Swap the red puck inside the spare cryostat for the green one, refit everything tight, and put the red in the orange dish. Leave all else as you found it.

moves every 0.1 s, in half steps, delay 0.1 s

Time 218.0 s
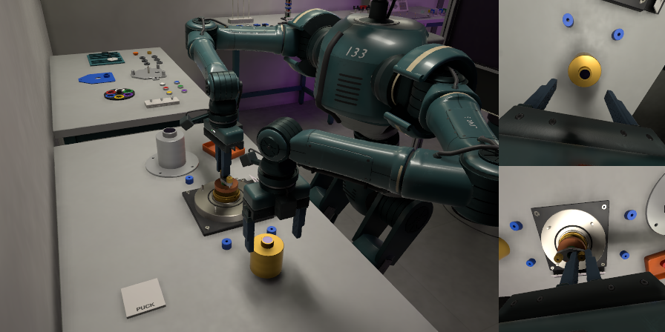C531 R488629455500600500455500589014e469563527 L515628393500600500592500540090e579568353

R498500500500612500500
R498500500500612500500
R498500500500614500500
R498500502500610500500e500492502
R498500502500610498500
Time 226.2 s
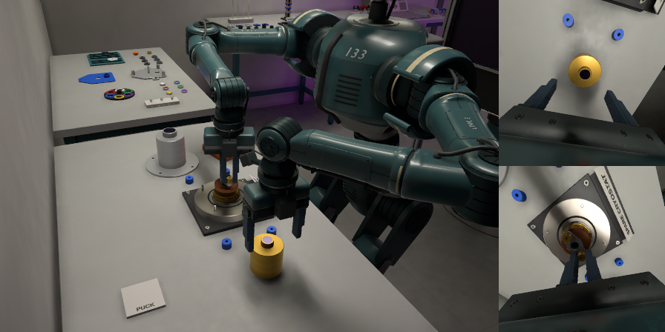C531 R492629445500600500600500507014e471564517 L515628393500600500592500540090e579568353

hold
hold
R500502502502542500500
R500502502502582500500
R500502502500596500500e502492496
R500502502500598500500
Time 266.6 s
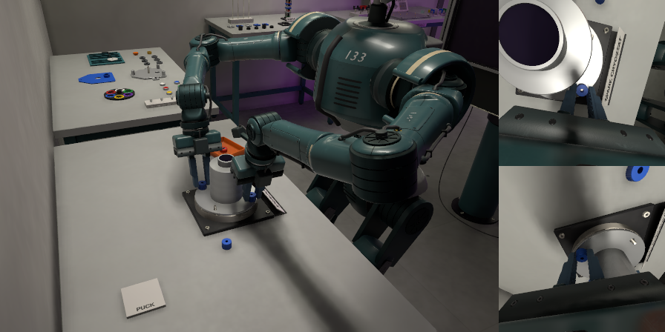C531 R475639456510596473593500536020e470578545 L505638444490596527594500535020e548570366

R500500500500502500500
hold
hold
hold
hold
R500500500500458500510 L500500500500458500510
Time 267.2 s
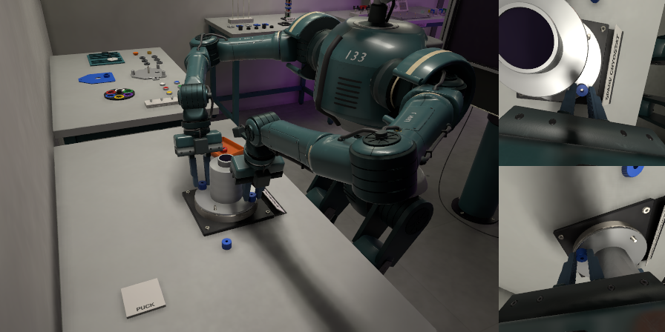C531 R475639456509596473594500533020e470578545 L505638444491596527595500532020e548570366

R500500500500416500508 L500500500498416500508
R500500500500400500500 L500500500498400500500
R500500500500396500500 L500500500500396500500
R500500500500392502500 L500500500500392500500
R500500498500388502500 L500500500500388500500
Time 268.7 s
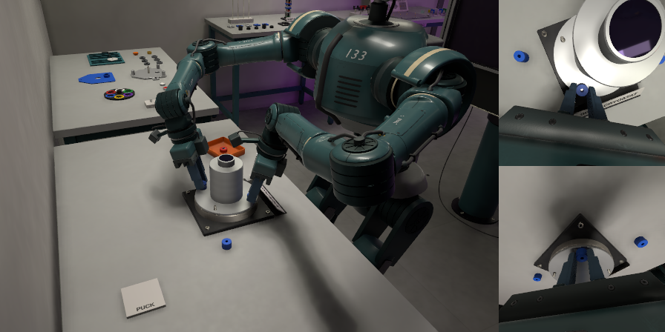C531 R475639456527596493526500597021e469579532 L505638444472596507527500596021e543574370

R500500500500602500500 L500502500502602500500
R500502500500600500500 L500502500500600500500
R498502500500596498505 L500500500500596500505
R498500500500566498500 L500500500500566500500
R498500500500524498510 L500500500500524500510
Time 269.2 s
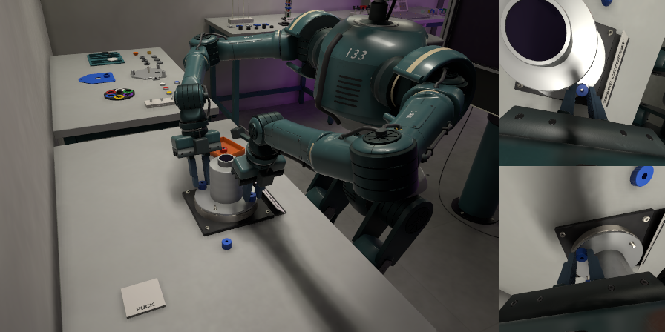C531 R475640456510596473593500536021e470577545 L505638444490596527594500535021e548569366

R500500500500470500507 L500500500500470500507
R500500500502426500500 L500500500498426500500
R500500500502404500500 L500500500498404500500
R502500500500396500500 L500500500500398500500
R502500500498392502500 L500500500500392500500
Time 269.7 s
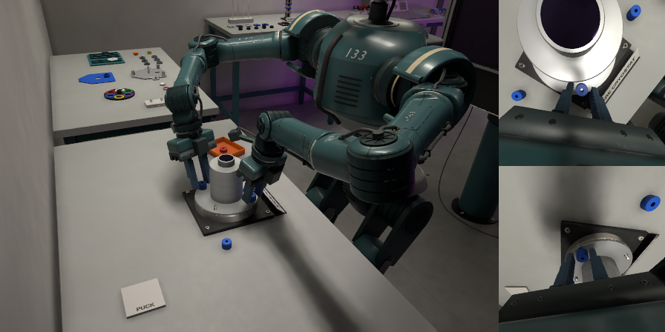C531 R475640456524596485554500584028e469578539 L505638444477596516555500583028e547571367

R500500500500392502500 L500500500500390500500
R500500500500390500500 L498500500500390500500
R502500500500386500500 L498500500500386500500e452520546
R500500500500402502497 L500500500498400500497
R500500500500444502500 L500500500498444500500
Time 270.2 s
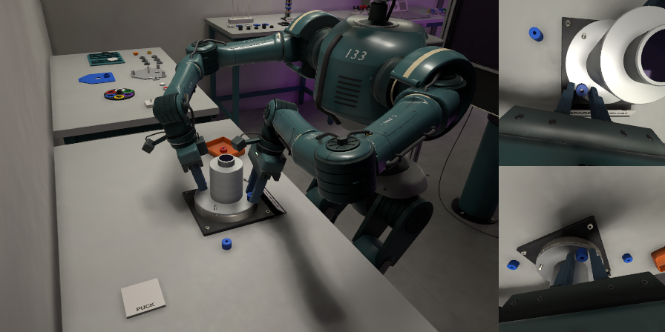C531 R475640456526596511460500592025e470578524 L505638444474596489461500592025e536577377

R500500500500496500475 L500500500500496500475
R498502500500558500500 L500502500502558500500
R500500500500600500500 L500500500502600500500
R498500500500614500500 L500500500500614500500e546472454
R498500500498614498500 L500500500500614500500
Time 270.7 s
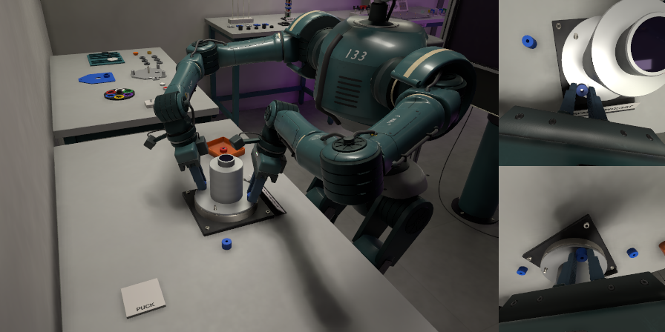C531 R475640456528596500500500600021e469579528 L505638444472596500501500600021e540576373

R498500500498610498500e499496560 L500500500500608500500e536468471
R498500500500604500500 L500500500502602500500e524468480
R498500500500602500500 L500500500502600500500
R498500502500600500504 L500500500500600502505
R498500502500572498500 L500500498500574502500
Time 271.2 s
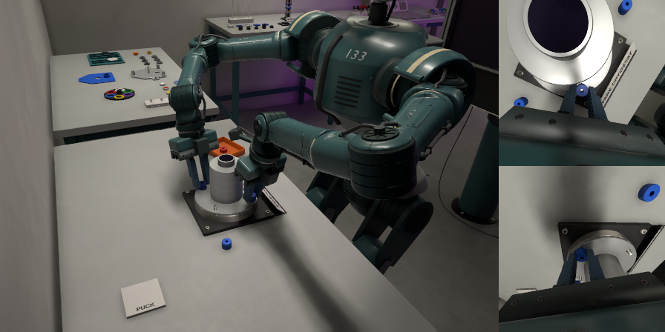C531 R475640456513596475588500548021e470578544 L505638444487596525588500547021e548568366

R498500502500534500510 L500500498500534502510
R498500502500482500507 L500500500500480500507
R500500500500432500500e500504496 L500500502500434500500e504524498
R500500498500406500500 L500500500498408500500e502542500
R502500498502396500500 L500502498498396500500
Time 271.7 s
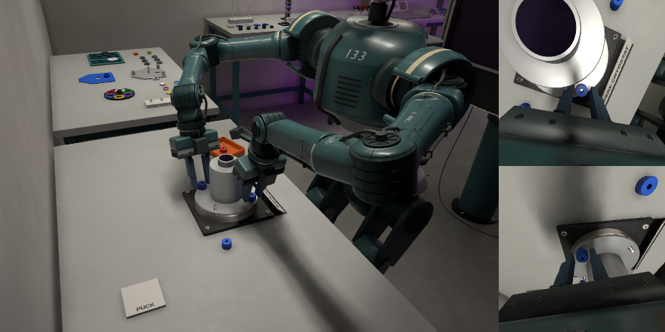C531 R475640456518596477578500562028e470578544 L505638444483596523579500561028e549570366

R502500500500392502500 L500500500500392500500
R500500500500388502500 L500500500500388500500e464520529
R500500500500386500500 L500500500500386500500
R502500500500384500500 L500500500500384500500e452522546
R500502500500398502497 L500500500500396500497
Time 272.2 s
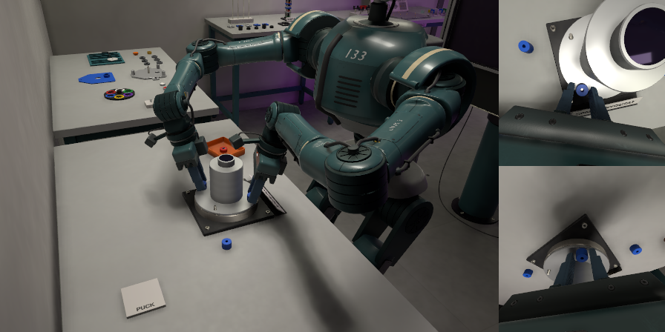C531 R475640456528596506478500597028e470578526 L505638444472596494479500598028e539579374

R500500500500438502500 L500500500500436500500
R500500500500492500473 L500502500500492500472
R500500500500552500500 L500500500500552500500
R500500500500596500500 L500500500500596500500
R500500500500614500500e496500563 L500500500500614500500e544468454
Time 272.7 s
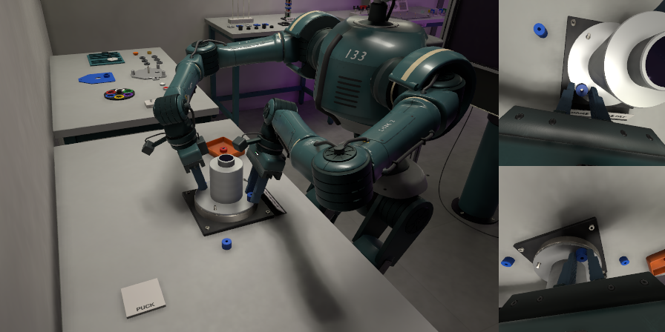C531 R475640456528596507477500597020e470578525 L505638444472596494478500598025e538580376

R500500500498614498500 L500500500502614500500
R500500500498612498500 L500500500502612500500e539472466
R498500500500608498500 L500500500500606500500e526468476
R498500500500602500500 L500500500500602500500
R498500500500600500505 L500500500500600500504
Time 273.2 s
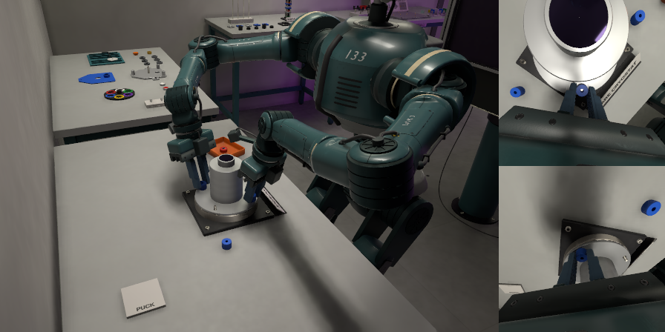C531 R475640456520596479572500570020e469579540 L505638444480596521572500569021e548572366

R498500500500572498500 L500500498500572502500
R498500500500536498500 L500500498500536502500
L500500498500510500500
R498500502500502500500
hold
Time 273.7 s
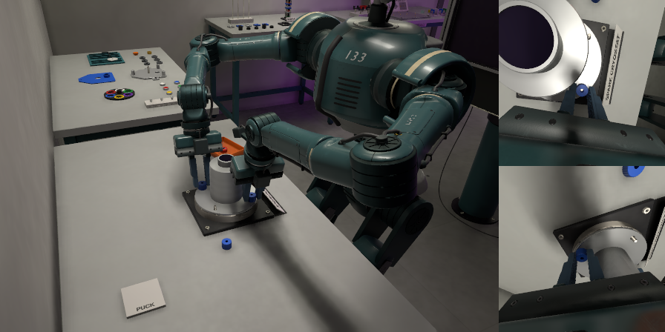C531 R475640456510596473594500533020e470578545 L505638444491596527595500532021e549572366

hold
R500500500502458502510 L500500500500458500510
R500500500502416502508 L500500500498418500507
R502500498500400500500e497496462 L500500500500400498500
R502500498500398500500 L500500502500396498500e481516514
R502500500500392500500 L500500500500392500500
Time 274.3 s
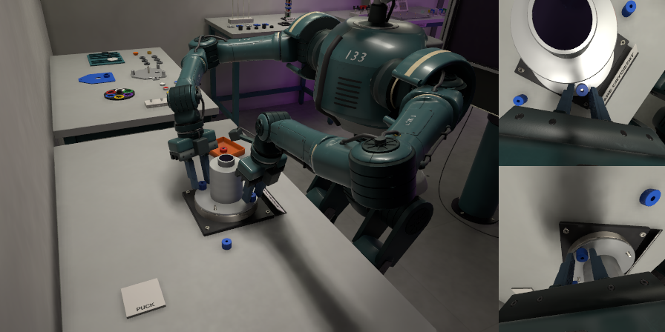C531 R475640456521596481568500573028e469578541 L505638444479596520569500573028e548572366

R502502500500386500500 L500502500500388500500
R500500500500384500500 L500500500500384500500
R500500500500384502500 L500500502498382500500e448524551
R500500500500410502496 L500500500498408500496
R500500500500452500500 L500500500500452500500
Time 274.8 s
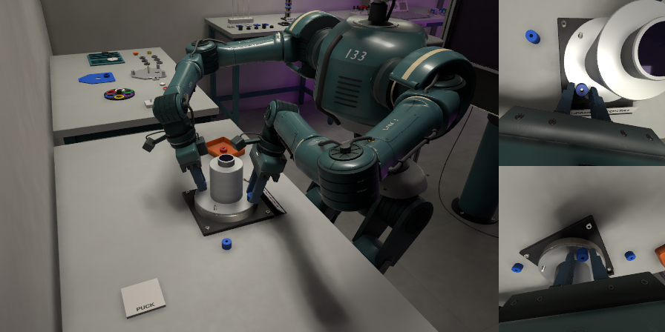C531 R475640456527596508471500596028e470578525 L505638444473596492472500596028e538579376

R500500500500510500473 L500500500502510500474
R500500500500568500500 L500500500500570500500
R502500498498604500500 L498500500500604500500
R502500498498616498500 L500500500502616500500e546468456
R500500498498612498500 L500500502502614500500
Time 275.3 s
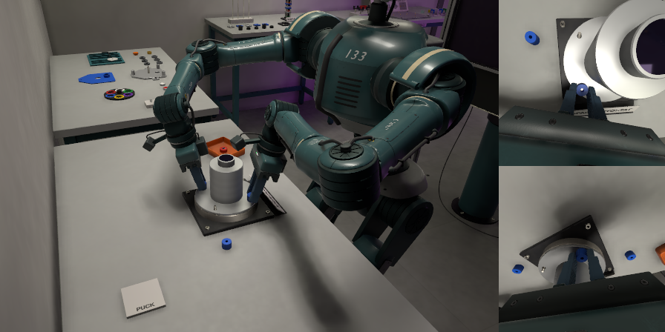C531 R475640456528596502494500600021e469578529 L505638444472596498495500600020e541578373

R500500498500610498500e499494556 L500500502502610502500e536468473
R500500498500606500500 L500500502502604502500
R500500498500602500500 L500500502502602500500
R500500500498596498505 L500500502500596500506
R500500500498562498500 L500500502502562502500e498494502
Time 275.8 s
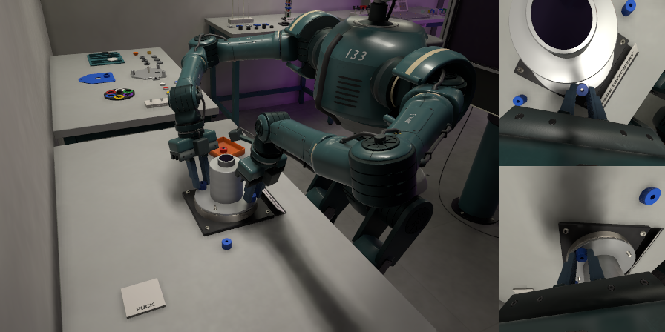C531 R475640456516596477581500558021e469578543 L505638444484596523582500558020e549571366

R500500500500518500510 L500500502502520502510
R500500500502464500507 L500500502500466500508
R500500500502422500500 L500500500498422498500e500516500
R500500500500402500500 L500500498500402500500
R500500500500396500500 L500500498500396500500
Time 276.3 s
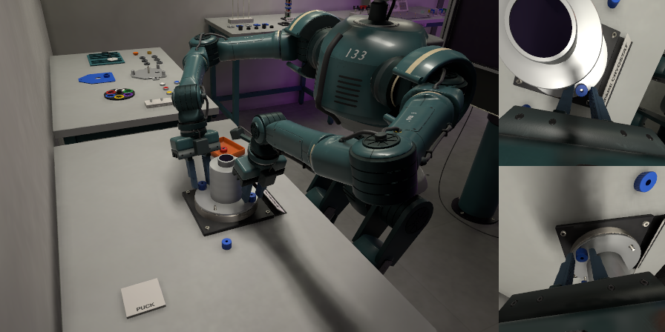C531 R475640456517596477581500559028e470578543 L505638444484596523581500558028e548571366

R500500500500392500500 L500500500500392500500
R500500500500386500500 L498500502500386500500e457516536
R502500500500386502500 L500500500500384500500
R502500500500384502500 L500500500498382500500
R500500500500408500497 L500500500500408500496
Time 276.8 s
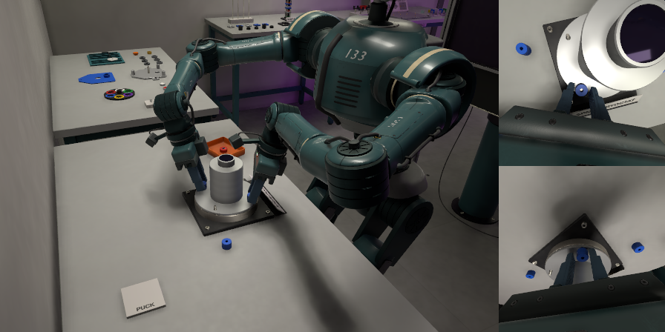C531 R475640455529596502492500600028e469578528 L505638444471596498493500600028e541577373

R498500500500452500500 L500500500500452500500
R500500502500510500473 L500500500500510498472
R500500500500568500500 L500500500500568500500e525480470
R502500498498604500500e495504555 L500500502502604500500
R502500498498616500500 L500500502502618500500
